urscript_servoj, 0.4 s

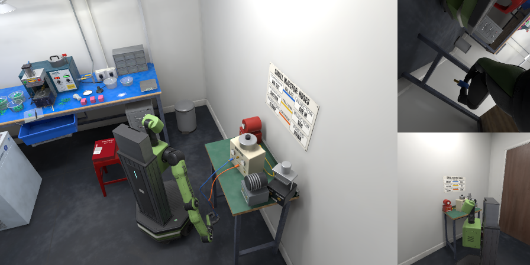R joints -32 33 21 103 -64, 108 -471 324, 95 -32 0, 32 95 -4, 3, tips 18 34 106, 18 58 108, 6 44 67, -10 40 59. Torso joints 295. Base. Camera -827 -1073 2131, 61 46 -65, 55 -83 -7
servoj([-0.5505, 0.5801, 0.3722, 1.8001, -1.1166])
rq_move(248)
set_thumb([0.018, 0.034, 0.106])
set_index([0.018, 0.058, 0.108])
set_middle([0.006, 0.044, 0.067])
set_ring([-0.010, 0.040, 0.059])
set_torso([0.295])
set_base([0.000, 0.000, 0.0000])

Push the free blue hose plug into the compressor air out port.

servoj([-0.5677, 0.5846, 0.3891, 1.8094, -1.0570])
rq_move(254)
set_thumb([0.021, 0.056, 0.093])
set_index([0.024, 0.037, 0.093])
set_middle([0.006, 0.045, 0.064])
set_ring([-0.010, 0.041, 0.058])
set_base([0.000, 0.000, 0.0003])
